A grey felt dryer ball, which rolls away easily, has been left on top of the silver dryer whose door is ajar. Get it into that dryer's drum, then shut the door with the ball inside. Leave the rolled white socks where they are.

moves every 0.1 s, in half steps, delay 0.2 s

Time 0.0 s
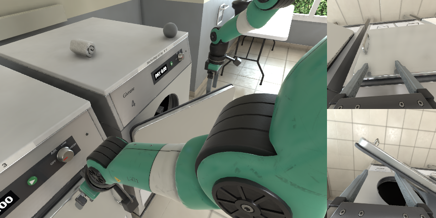C539 R554622431500600500451500413080e574518393 L454621314458588523451500413080e523532275

hold
R493502504503502503500 L512500509500504500500
R483502512511502507500 L529500525500510500500
R471500520522506513500 L553498545500518500500
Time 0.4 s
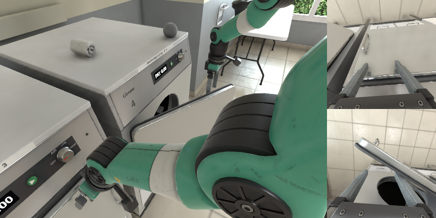C539 R554622432500600500451500413080e574518393 L454621314458588523451500413080e523532275

R461496524531508518500 L574494563500524500500
R460486513534510522500 L587492574500530500500
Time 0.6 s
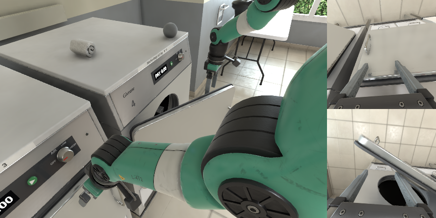C539 R552622433498600504450502413080e574519392 L456621316459588525448500414080e524532275

R461474499535510527500 L594488580500534500489
R467458482534510529500 L596484580502536500500
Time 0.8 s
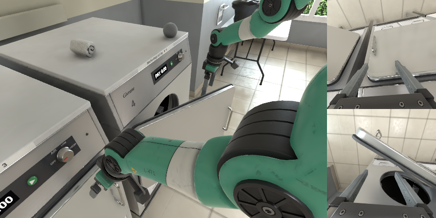C539 R549622435493599513448508415080e577524385 L463621322461588527442500419080e528533275

R474442469534510531500 L600482579502536499487
R481426460533510533500 L601478577502536499500
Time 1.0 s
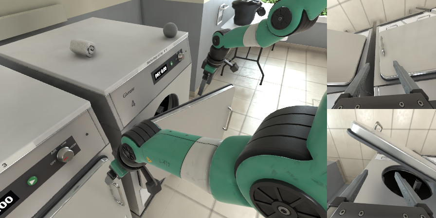C539 R545620435486596524444512418080e580530377 L471620329464588531434499425069e532534275

R487414452531510534500 L601476577504536501486
R493402443529508536500 L603474576504536501500
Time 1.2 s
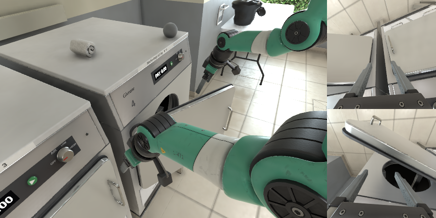C539 R543614432479592534441515421080e586534366 L480618336467588535426499432056e536535274

R498394438526506537500 L603472576504536501487
R503386437524506537500 L604470574506536501500
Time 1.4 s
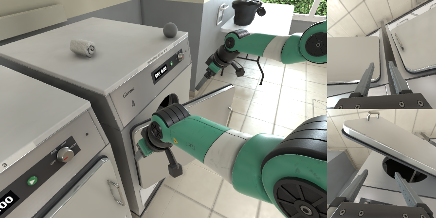C539 R542607427471586543437516424080e592537355 L489616342471587539420499441043e539536273

R505384437522504538500 L602468573506536501487
R505382437520504538500 L602468572508536502500
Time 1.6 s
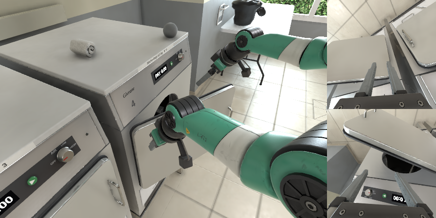C539 R542597422463578550434515427080e599537345 L498613348474587543414499449030e541536273

R507380438518502537500 L602466572508536502490
R506380440516500535500 L603464570508534502500
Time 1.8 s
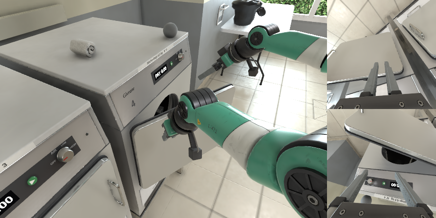C539 R543587416456570555431513429080e606536337 L507611355478586547409499459018e542536273

R508382442514500536500 L600464565508532500494
R506396450513498532500 L587468558508526500500
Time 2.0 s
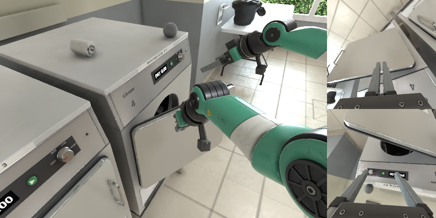C539 R543579412451564559429510430080e612534329 L514609359482585550406500466006e544536274

R503416460510498527500 L570476543506520499500
R500444475508498518500 L544484529504514501500
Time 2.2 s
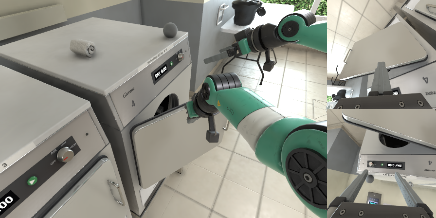C539 R544566406443554562428505430080e619530324 L524605366487583554403500478000e545536276

R499470487 L523490514
hold
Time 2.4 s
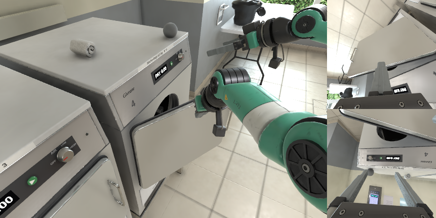C539 R545559402439548563429501430080e623527320 L530603370490582556401500483000e546536277

hold
hold
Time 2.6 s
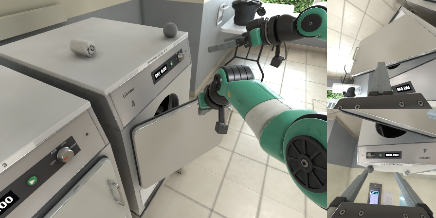C539 R544557402438546564429500430080e625526319 L532602371491582556401500485000e546535278

hold
B500497502
B500489508
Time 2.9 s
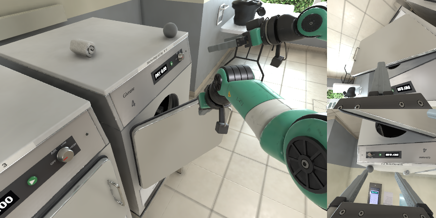C539 R544557401438545564429500430080e626526318 L532602371491582557401500486000e546535278

L500500502 B500478516
B500466524
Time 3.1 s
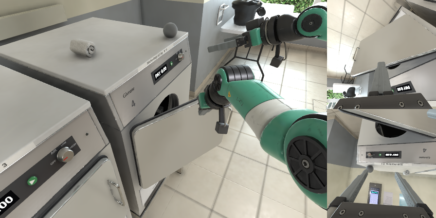C539 R544557402437545563429500430080e626526319 L532602371491582556401500485000e546535278

B501456531
B502447537
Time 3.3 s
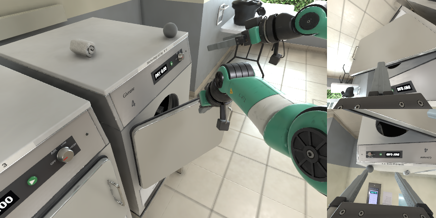C539 R544557404436545562430500428080e627526323 L533602374490582556401500483000e549535281

B502440542
B502436545
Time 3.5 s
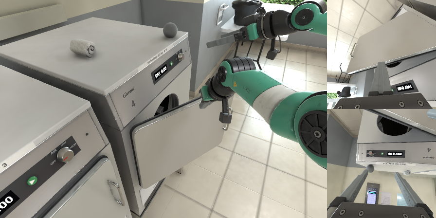C539 R544557413433545558435500424080e631526334 L534602382487582556403500478000e554535288

B502433548
B503432549
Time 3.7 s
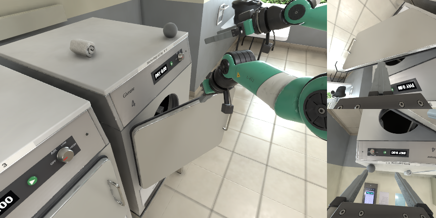C539 R543557420430545555438500421080e635526348 L535602388485582555404500473000e561535298

B503432548
B502435545
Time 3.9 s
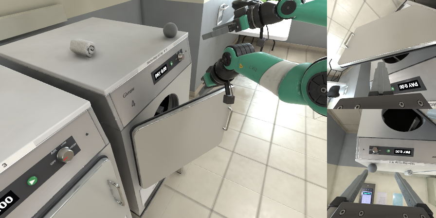C539 R542557430426545550444500417080e638526365 L536602398481582554406500466000e568535309

B502440542
B501447538
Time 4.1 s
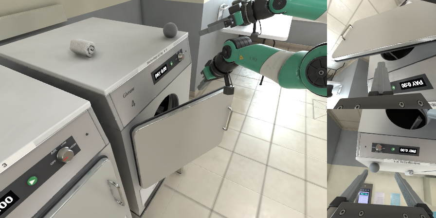C539 R539557443422545544451500413080e640526382 L536602411476582552409500458000e574535322

B501456532
B501465525
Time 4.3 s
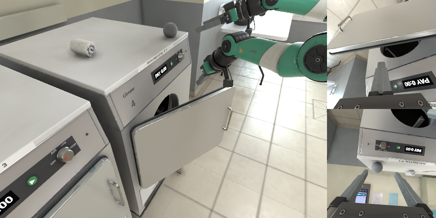C539 R537557452420545539457500410080e641526398 L536602419473582550412500453000e579535334

B501476518
B500487510
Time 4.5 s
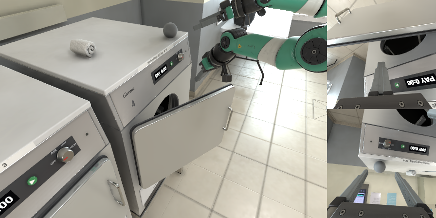C539 R534557458418545535461500408080e641526410 L535602425471582549414500449000e582535343

hold
hold
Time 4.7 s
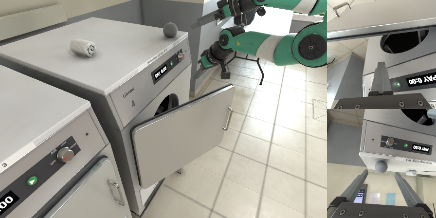C539 R533557461417545533463500407080e641526417 L534602429469582548415500447000e584535348

hold
hold
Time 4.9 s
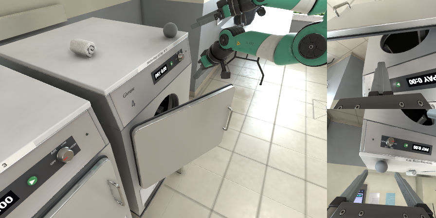C539 R533557461417545533463500407080e641526419 L534602429469582548416500447000e584535349

hold
L500526498
R498500501 L501552496
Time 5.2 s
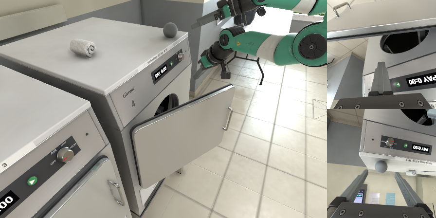C539 R533557461417545533463500407080e641526418 L534602428469582548415500447000e584535349

R485506505499500498500 L501574494
R469514511497500493500 L504580493
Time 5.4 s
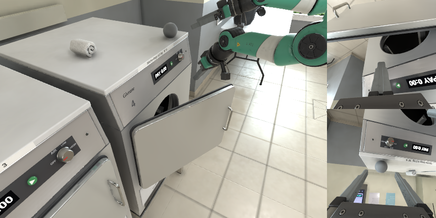C539 R533557461417545533463500407080e641526418 L534604428469582548415500447000e584535349

R453522516496500489500 L507574489
R444524520495500488500 L513566480
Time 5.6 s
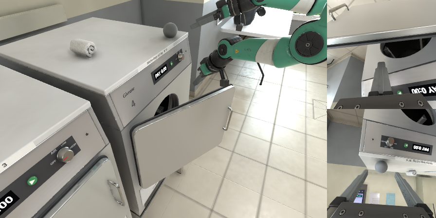C539 R532557461417546533463500407080e640526418 L534609428469582548415500447000e583535350

R448524519495500488500 L520542468
R457518517496500491500 L531522454
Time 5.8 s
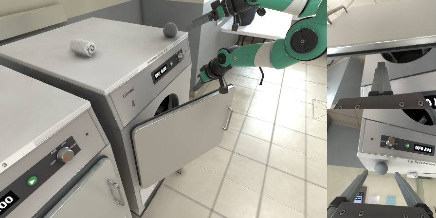C539 R527559463419549532463500407080e636529421 L535617427469582548415500447000e582534353

R475512509497500493500 L543508438499500498500
L550504428495502497500
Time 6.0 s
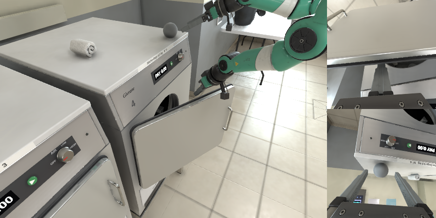C539 R522562465421552531463500407080e629532423 L536621424469582548415500447000e581534353

L551502422
L553504416497500497500
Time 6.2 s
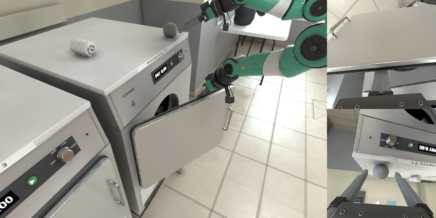C539 R520562466422554531463500407080e626533425 L539622420469582548415500447000e585536348

L545502422499498498500
L537500429500496498500
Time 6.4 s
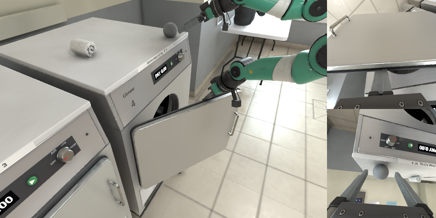C539 R520563466422554531463500407080e625534425 L545622412471584547415500447000e589537341

L530500435500496500500
L524500442500496500500
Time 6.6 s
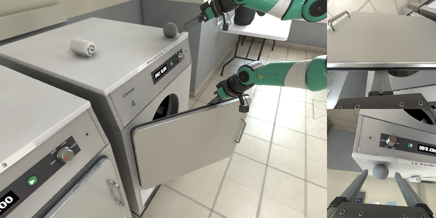C539 R520563466422554531463500407080e625534425 L548622406471584546415500447000e594537334

L519500453500496500500
L515500462500496500500
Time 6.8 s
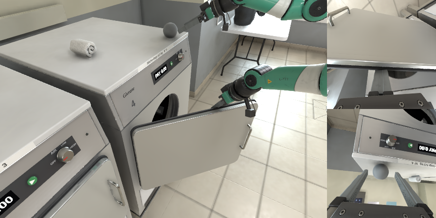C539 R520563466422554531463500407080e625534425 L551622400471584546416500446000e597537329

L509500478
L503500488
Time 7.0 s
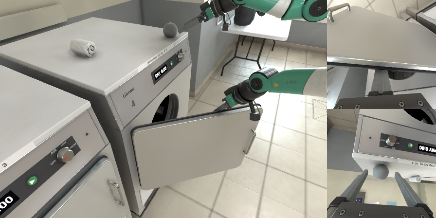C539 R520563466422554531463500407080e625534425 L553622395470584546417500444000e600537325

hold
hold
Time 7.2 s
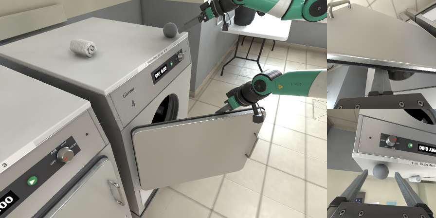C539 R520563466422554531463500407080e625534425 L554622393470584545417500444000e601536323

hold
hold
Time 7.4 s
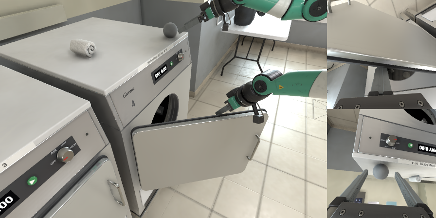C539 R520562466422554531463500407080e625534425 L553622393470584545417500444000e601536323

R484506508499500496500
R466510514497500493500
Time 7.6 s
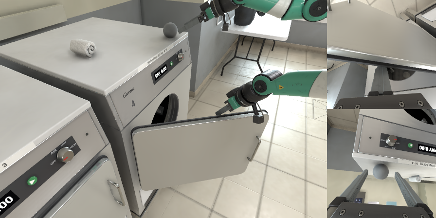C539 R520563466422554531463500407080e625534425 L553622393470584545417500444000e601536323

R452514519497500493500
R450516519497500493500
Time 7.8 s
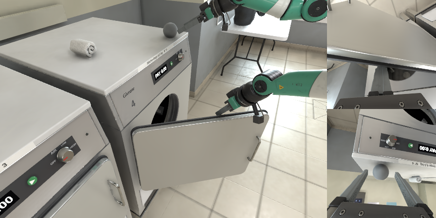C539 R519563466423555531463500407080e625534425 L554622393470584545417500444000e601536323

R452518519497500495500
R455516518
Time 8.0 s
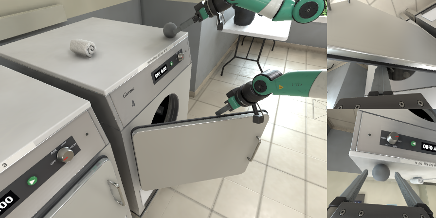C539 R515564468424557530463500407080e619535427 L553622393469584545417500444000e601536323

R461516516499500498500
R468514513499500496460
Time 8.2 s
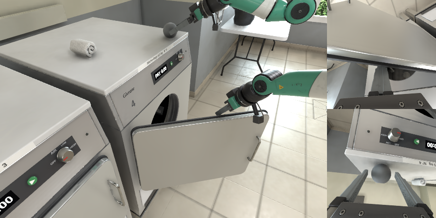C539 R511565470424558530463500407080e614536429 L553622393469584545417500444000e601536323

R477510509499500498460
R486504505500500498460
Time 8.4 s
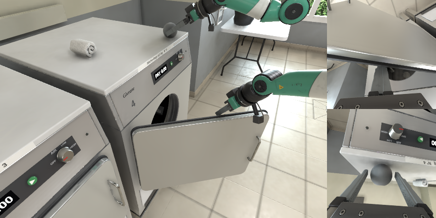C539 R507567471425559530463500407080e610537430 L553622393469584545417500444000e601536323

R496502501500500500460
R498500500500500500490
